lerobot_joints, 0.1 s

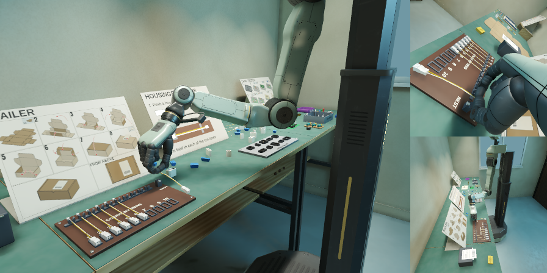R joints -41 4 102 31 -76 -47, 375 414 831, 2 11 -99, 3 99 11, 0, tips 24 50 129, 27 64 130, 8 54 75, -14 52 67. Torso joints 674. Base. Camera -208 944 1157, 57 -78 -26, -81 -59 -2
{"j1.pos": -40.9, "j2.pos": 4.2, "j3.pos": 102.2, "j4.pos": 30.8, "j5.pos": -75.6, "j6.pos": -46.8, "grip.pos": 0, "thumb_x.pos": 23.6, "thumb_y.pos": 50.1, "thumb_z.pos": 128.5, "index_x.pos": 27.1, "index_y.pos": 63.7, "index_z.pos": 130.5, "middle_x.pos": 8.0, "middle_y.pos": 54.1, "middle_z.pos": 75.5, "ring_x.pos": -14.2, "ring_y.pos": 52.0, "ring_z.pos": 67.2, "t1.pos": 674.3, "forward.pos": 0.0, "left.pos": 0.0, "turn_left.pos": 0.0}

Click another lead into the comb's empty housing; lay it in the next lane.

{"j1.pos": -40.7, "j2.pos": 3.5, "j3.pos": 101.7, "j4.pos": 32.7, "j5.pos": -74.5, "j6.pos": -47.8, "grip.pos": 0, "thumb_x.pos": 25.5, "thumb_y.pos": 61.1, "thumb_z.pos": 121.5, "index_x.pos": 26.9, "index_y.pos": 54.8, "index_z.pos": 125.0, "middle_x.pos": 8.0, "middle_y.pos": 53.7, "middle_z.pos": 75.7, "ring_x.pos": -14.2, "ring_y.pos": 52.1, "ring_z.pos": 67.2, "t1.pos": 674.2, "forward.pos": 0.0, "left.pos": 0.0, "turn_left.pos": 0.0}
